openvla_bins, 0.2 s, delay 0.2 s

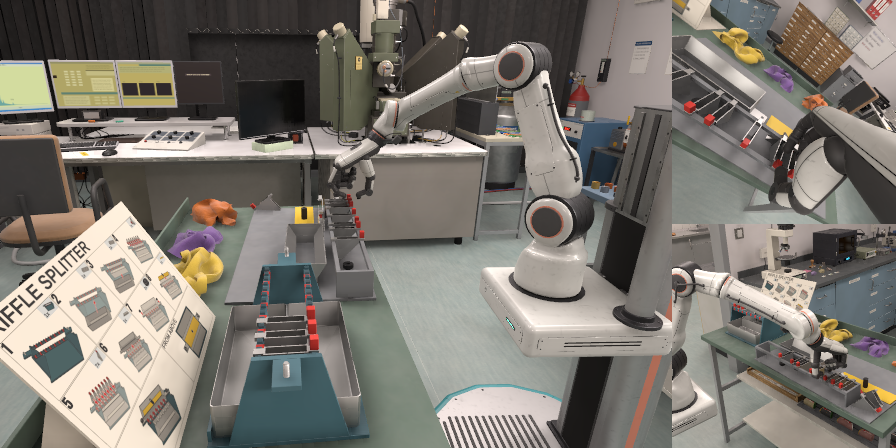R 47 -80 1382, -1 94 35, -100 2 -7, 14, tips 25 41 155, 25 92 157, 9 62 105, -14 57 94, -30 56 84. Base. Camera 509, 1 -94 -35

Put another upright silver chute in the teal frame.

128 137 131 128 128 128 26 128 128 128 128 128 128 128 128 128 128 128 128 128 128 128 128 128 128
